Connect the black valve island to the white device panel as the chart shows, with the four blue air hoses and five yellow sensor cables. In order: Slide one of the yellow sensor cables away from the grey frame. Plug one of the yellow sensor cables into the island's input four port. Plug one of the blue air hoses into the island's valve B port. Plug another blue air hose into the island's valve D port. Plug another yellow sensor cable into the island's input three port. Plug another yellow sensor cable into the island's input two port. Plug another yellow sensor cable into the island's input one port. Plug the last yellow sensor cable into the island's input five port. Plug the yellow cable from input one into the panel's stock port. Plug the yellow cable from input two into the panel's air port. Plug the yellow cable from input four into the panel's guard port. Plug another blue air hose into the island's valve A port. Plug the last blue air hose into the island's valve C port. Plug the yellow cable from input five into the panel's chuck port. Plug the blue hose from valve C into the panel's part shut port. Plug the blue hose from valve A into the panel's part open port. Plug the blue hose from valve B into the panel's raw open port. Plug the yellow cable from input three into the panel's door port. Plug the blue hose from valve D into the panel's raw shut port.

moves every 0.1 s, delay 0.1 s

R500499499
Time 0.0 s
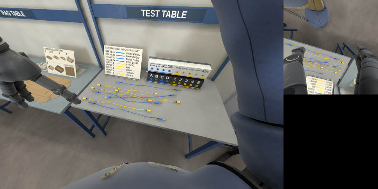C549 R415567300499600499400499498152t500408677i515590678m485590678e520459330 E499548

B502502498
B508508494
B517516489
B525524484
B532531479
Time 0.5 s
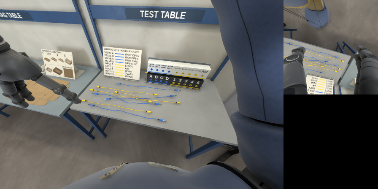C549 R415566301499600500400499498152t500408677i515590678m485590678e519459330 E499548

B538537475
B543540472
B546543470
B547544469
B546544469
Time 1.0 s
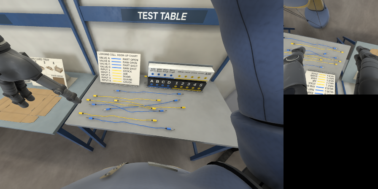C549 R415567301499600499400499498152t500408677i515590678m485590678e521459328 E499548

B545543471
R500499497 B541539473
B536534477
B529528481
B522521486
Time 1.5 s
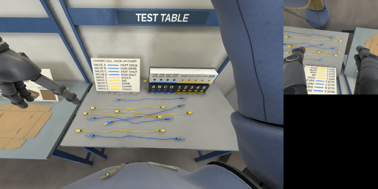C549 R415567300500600499400500498152t500408677i515590678m485590678e521459328 E499548

B513513491
B505505496
hold
hold
hold
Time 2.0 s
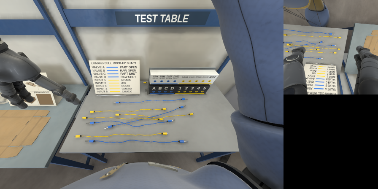C549 R415567300499600499400499498152t500408677i515590678m485590678e520458330 E499548

hold
R499499500
R500496499e501497501
R500490498e500491501
R500484498e500486501
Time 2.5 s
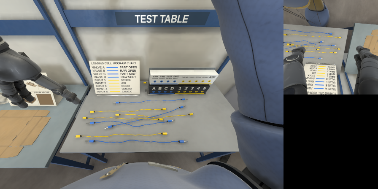C549 R415567300499600499400499498152t500408677i515590678m485590678e520459330 E499548

R500479498e501482501
R500475499e502479500
R499474499e502478499
R499477499e501480500
R500479499e501481501
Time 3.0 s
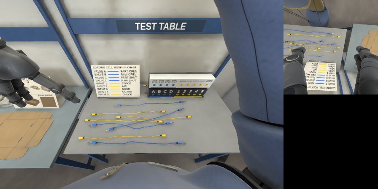C549 R415565300499600499400499498152t500408677i515590678m485590678e520459329 E499548

R500481499e500482502
R500480498e500481502
R499479498e500480501
R499478499e501480501
R500479499e501481501
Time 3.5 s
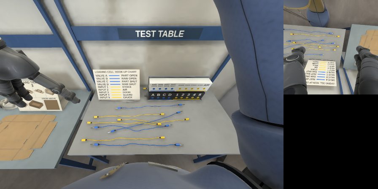C549 R415565300499600499400499498152t500408677i515590678m485590678e520459329 E499548

R500479498e501481501
R500480498e500481501
R500479499e500481502
R500479499e501480502
R499478499e501480501
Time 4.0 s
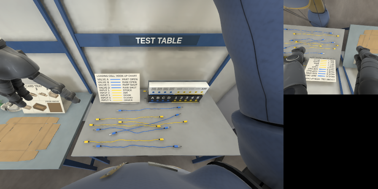C549 R415565300499600499400499498152t500408677i515590678m485590678e520459329 E499548

R500479498e500481501
R500483498e500483503
R500489499e499487503
R500495499
hold
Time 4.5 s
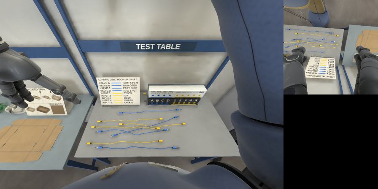C549 R415567300499600499400499498152t500408677i515590678m485590678e520459330 E499548

hold
hold
hold
hold
R499499498t500510505i500491504m500491504
Rt500552513i500473510m500473510
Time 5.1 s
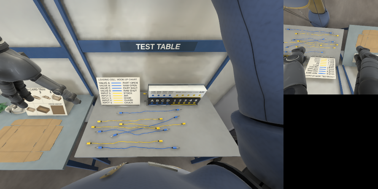C549 R415567300499600499400499498152t500408677i515590678m485590678e520458330 E499548

Rt500592507i500445512m500445512
Rt500617483i500432507m500432507
Rt500592471i500451503m500451503
hold
Rt500522485
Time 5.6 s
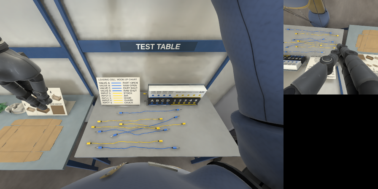C549 R415567300499600499400499498000t500524675i515530691m485530691e520458330 E499548

Rt500518488i500487498m500487498
R501499499t500518487i500488499m500488499
R511502502t500518487
R524505506t500518486
R539508511t500518486
R551510515t500519485e548505518
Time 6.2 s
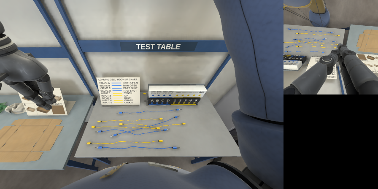C549 R420568302499600499400499498000t500524675i515531692m485531692e525459333 E499548

R562513518t500520483e559506518
R569515519501500500500e567510517
R571516519t500521482e572513515
R571516520501500500500t500520482e574514510
R570516520t500519483i500490499m500490499e575515505
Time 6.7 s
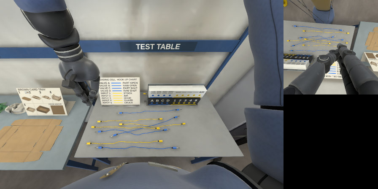C549 R454576312498600501400498498000t500523674i515530692m485530692e557464342 E499548

R570516520t500521482e575518501
R569516520501500499500t500524479i500488499m500488499e575519496
R567516520t500520482e575520491
R565515519501500499500t500523478e573522487
R563514519501500500500t500523479i500490499m500490499e572524482
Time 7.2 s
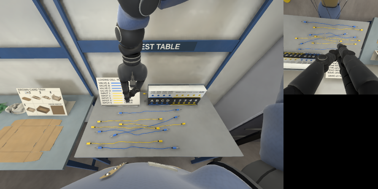C549 R493586324497600502400497498000t500523674i515530692m485530692e599474341 E499548

R563514519502500500500t500520481e571526477
R564514519t500521480e569530473
R563514519t500520481i500492499m500492499e567530468
R563514520502501499500t500519482e565532464
R563514520t500520481i500493499m500493499e562535462
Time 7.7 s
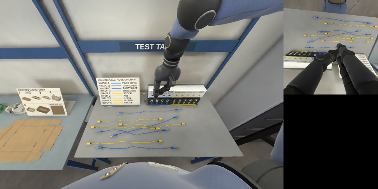C549 R525594334495600503400495498000t500522673i515528692m485528692e638490327 E499548

R563514520502500499500t500519482i500489499m500489499e559536458
R563514520502500499500t500520482e555537455
R565514521502500499500t500519483e550538453
R566515522502500499500t500520482i500490499m500490499e547537450
R568515522503501499500t500520482i500489499m500489499e541538449
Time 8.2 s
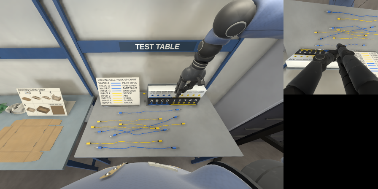C549 R560603345494600505400494498000t500522672i515528692m485528692e668509304 E499548

R570515522503501499500t500521481e535534449
R571515523t500520482e529528452
R571515524502500499500t500521481e524525455
R571516523502500499500t500520482e519524460
R572515523503501499500t500521481e515523464
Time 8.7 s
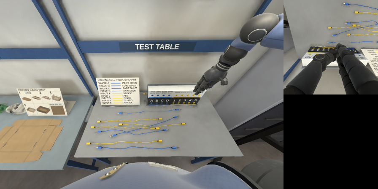C549 R602614359492599507400492499000t500521672i515528692m485528692e685526278 E499548

R572515523503501499500t500520482e512523470
R572515523t500521482e509520477
R572515523502500499500e506517484
R572515524e504513490
R570518527503501499500t500520482e501508498
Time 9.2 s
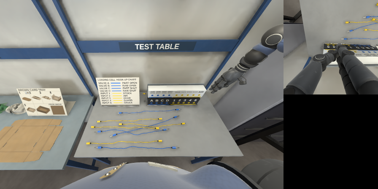C549 R642624371491599510400491499000t500521672i515528692m485528692e691537264 E499548

R565523531t500521482e499502506
R552531538
R537540546502500498500
R520547553503500498500
R506550555503501499500e479501557
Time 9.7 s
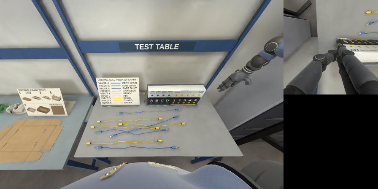C549 R671639387490599511401490499000t500521672i515528692m485528692e688537274 E499548

R497550556503501499500e474505562
R492549556
R487546553503500499500
R484541550
R483533542
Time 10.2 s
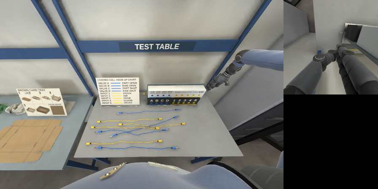C549 R672670419490599512401490499000t500521672i515528692m485528692e673541306 E499548

R483525534503500500500e477529535
R486516524
R491509515
R494502509
R496500504
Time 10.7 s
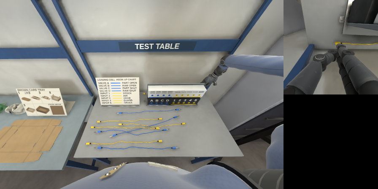C549 R666683434489598514401489499000t500521672i515528692m485528692e662551322 E499548

R497499501
hold
hold
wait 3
R498496498
R498496497
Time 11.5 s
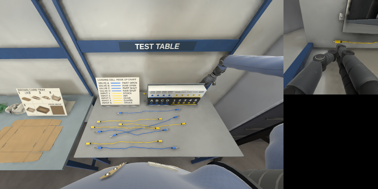C549 R665684436490598515401490499000t500521672i515528692m485528692e662552323 E499548

hold
hold
hold
R498499499500503499500
R498500498499507499500
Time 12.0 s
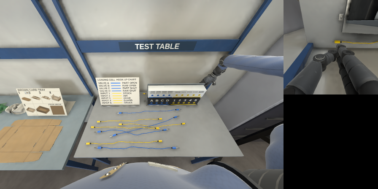C549 R665684436490598515401490500000t500521672i515528692m485528692e662552322 E499548

R499502496499510499500
R499503496499512499500
R499504496498515499500
R498505496497517499500
R498506495497517499500
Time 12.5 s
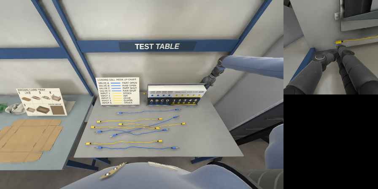C549 R665686435494599514402491519000t500521672i515528692m485528692e662554322 E499548

R498505496498517500500
R499505496498517500500
R498505495497518500500
R498505495497518500500e489508512
R498505496497517500500e488508512
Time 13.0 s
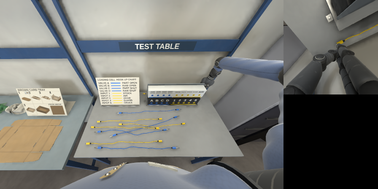C549 R664690433498600510414494551000t500521672i515528692m485528692e661558324 E499548

R497505496498517500500
R496506495498517500500
R495505495497517500500
R491505496497517501500
R483505497498515500500
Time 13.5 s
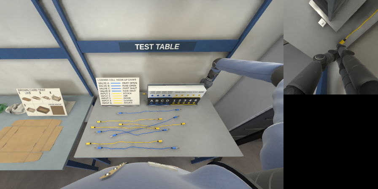C549 R664695431499600505438496578000t500521672i515528692m485528692e658562326 E499548

R472504498498511498500
R463502499499507495500
R457500501
R458500499501505484500
R472502497e491500510
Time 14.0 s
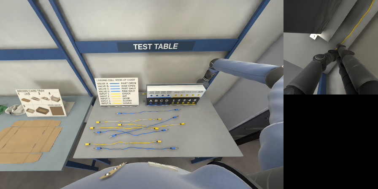C549 R648698429491600501448495585000t500521672i515528692m485528692e654566326 E499548

R490505497e490503511
R501510499e491509508
R504509500
hold
hold
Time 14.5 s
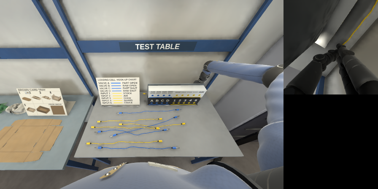C549 R647701430500600502449498586000t500521672i515528692m485528692e654566329 E499548

hold
hold
hold
R499500499
R499502499
